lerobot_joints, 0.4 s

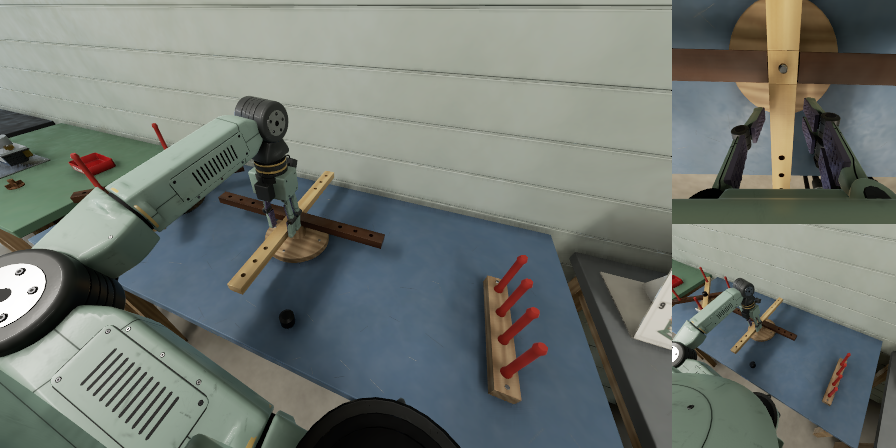R joints -94 103 76 100 74 101 -11, 589 324 106, 0 0 -100, 3 -100 0, 48. Torso joints 587. Base. Head 23 42. Camera 233 33 503, 68 29 -67, 39 -92 0
{"j1.pos": -93.9, "j2.pos": 103.3, "j3.pos": 76.3, "j4.pos": 100.5, "j5.pos": 73.9, "j6.pos": 100.7, "j7.pos": -11.4, "grip.pos": 40, "t1.pos": 586.5, "forward.pos": 0.0, "left.pos": 0.0, "turn_left.pos": 0.0, "pan.pos": 22.9, "tilt.pos": 42.1}

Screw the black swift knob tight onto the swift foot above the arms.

{"j1.pos": -100.6, "j2.pos": 107.5, "j3.pos": 70.1, "j4.pos": 107.0, "j5.pos": 66.9, "j6.pos": 102.6, "j7.pos": -24.7, "grip.pos": 40, "t1.pos": 586.4, "forward.pos": 0.0, "left.pos": 0.0, "turn_left.pos": 0.0, "pan.pos": 22.9, "tilt.pos": 42.1}
